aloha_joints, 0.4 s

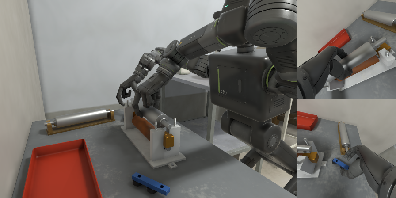R joints 131 75 -118 130 -114 61 -91, 471 -259 75, 8 35 -93, 94 -33 -5, 40, tips 15 19 124, 24 74 125, 6 74 125, -10 41 65, -21 39 60. L joints 132 16 -109 110 78 -74 98, 485 -5 114, 0 0 -100, -100 -3 0, 36, tips 15 -22 124, 23 -73 125, 7 -73 125, -10 -40 58, -21 -40 53. Torso joints 178. Base. Camera 738 584 340, -39 -88 -27, -92 40 0
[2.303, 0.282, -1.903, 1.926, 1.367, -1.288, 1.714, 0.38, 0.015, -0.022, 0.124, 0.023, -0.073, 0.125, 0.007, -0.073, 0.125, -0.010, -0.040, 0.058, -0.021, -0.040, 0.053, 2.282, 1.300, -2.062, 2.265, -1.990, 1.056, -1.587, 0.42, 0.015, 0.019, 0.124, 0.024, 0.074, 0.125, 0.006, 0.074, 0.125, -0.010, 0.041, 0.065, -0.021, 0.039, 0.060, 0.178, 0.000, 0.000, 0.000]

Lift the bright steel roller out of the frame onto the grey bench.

[2.335, 0.280, -1.859, 1.725, 1.471, -1.298, 1.494, 0.22, 0.020, -0.065, 0.106, 0.021, -0.049, 0.118, 0.006, -0.049, 0.116, -0.010, -0.041, 0.057, -0.021, -0.041, 0.051, 2.222, 1.365, -2.049, 2.209, -1.844, 0.711, -1.736, 0.42, 0.015, 0.019, 0.124, 0.024, 0.074, 0.125, 0.006, 0.074, 0.125, -0.010, 0.041, 0.065, -0.021, 0.039, 0.060, 0.179, 0.000, 0.000, 0.000]
